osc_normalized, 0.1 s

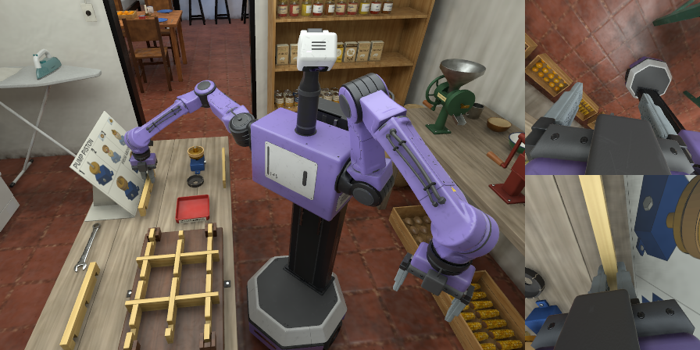R 307 -602 50, 0 0 -100, 73 -69 0, 17. L 314 476 299, 0 0 -100, 0 -100 0, 94. Base. Camera 794 446 898, -60 -51 -62, -64 77 0

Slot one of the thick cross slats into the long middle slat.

[0.000, -0.001, 0.108, 0.000, 0.000, 0.000, 1.00, 0.000, 0.000, 0.000, 0.000, 0.000, 0.000, -1.00, 0.000, 0.000, 0.000]
